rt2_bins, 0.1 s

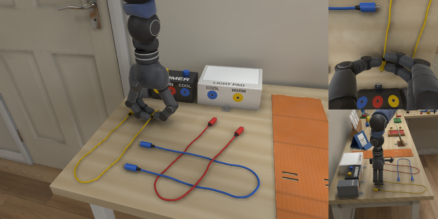R 754 66 771, -1 0 -100, -10 99 1, 4, tips 0 -14 158, 15 11 159, -15 13 160. Camera 269 -295 1191, 70 46 -55, 51 -86 -7

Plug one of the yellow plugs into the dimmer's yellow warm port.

0 131 131 136 130 130 136 255 128 128 128 128 128 128 128 128 128
